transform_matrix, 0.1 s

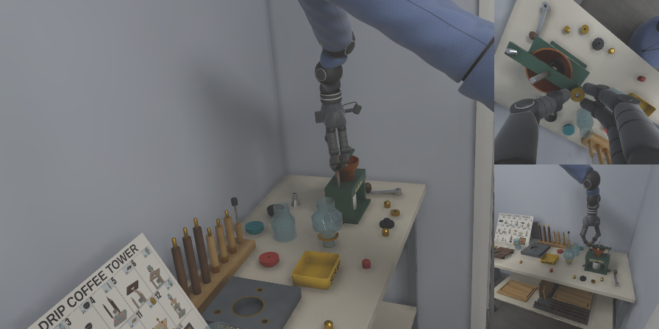R 422 -849 987, -1 0 -100, -15 99 0, 18, tips 0 -22 177, 15 19 178, -15 17 178. Base. Camera 506 687 1620, 11 -92 -37, -99 -6 -13
matrix: -0.988 -0.152 -0.012 0.422 -0.152 0.988 0.003 -0.849 0.011 0.004 -1.000 0.987; gripper: 0.018; thumb: 0.000 -0.022 0.177; index: 0.015 0.019 0.178; middle: -0.015 0.017 0.178
base: 0.000 0.000 0.000

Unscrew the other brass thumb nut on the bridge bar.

matrix: -0.837 -0.547 -0.011 0.423 -0.547 0.837 0.002 -0.849 0.008 0.008 -1.000 0.987; gripper: 0.001; thumb: 0.000 -0.011 0.173; index: 0.015 0.010 0.175; middle: -0.015 0.011 0.175
